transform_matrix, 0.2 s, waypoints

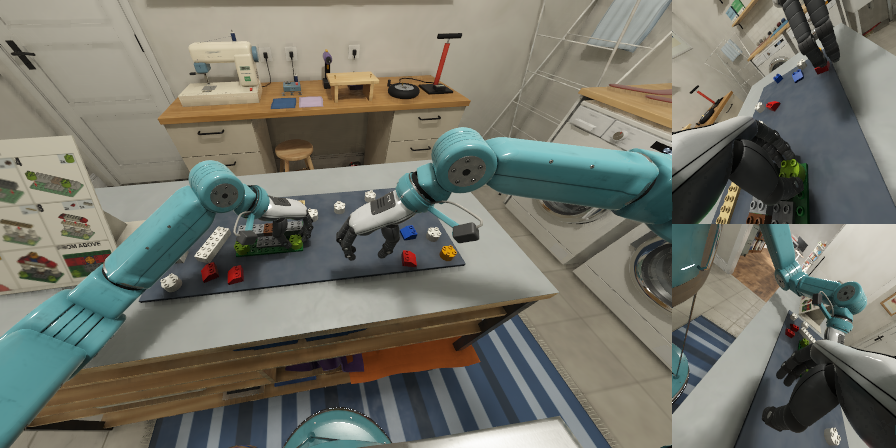R 411 -99 962, 0 0 -100, 18 98 0, 42, tips 15 18 124, 24 75 125, 7 75 125. L 513 44 900, -2 -2 -100, -52 86 -1, 23, tips 16 -25 124, 24 -63 125, 6 -64 124. Base. Head -7 47. Camera 165 -9 1316, 68 -8 -73, -12 -99 0
right matrix: -0.984 0.177 0.004 0.411 0.177 0.984 -0.003 -0.099 -0.004 -0.002 -1.000 0.962; gripper: 0.042; thumb: 0.015 0.018 0.124; index: 0.024 0.075 0.125; middle: 0.007 0.075 0.125
left matrix: -0.856 -0.517 -0.022 0.513 -0.516 0.856 -0.023 0.044 0.031 -0.009 -0.999 0.900; gripper: 0.023; thumb: 0.016 -0.025 0.124; index: 0.024 -0.063 0.125; middle: 0.006 -0.064 0.124
base: 0.000 0.000 0.000
head: -0.120 0.822

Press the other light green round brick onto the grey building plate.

right matrix: -0.984 0.177 0.003 0.411 0.177 0.984 -0.003 -0.099 -0.003 -0.002 -1.000 0.962
left matrix: -0.856 -0.516 -0.025 0.512 -0.516 0.856 -0.020 0.046 0.032 -0.004 -0.999 0.887; gripper: 0.008; thumb: 0.019 -0.050 0.116; index: 0.021 -0.045 0.118; middle: 0.006 -0.056 0.122
head: -0.117 0.822
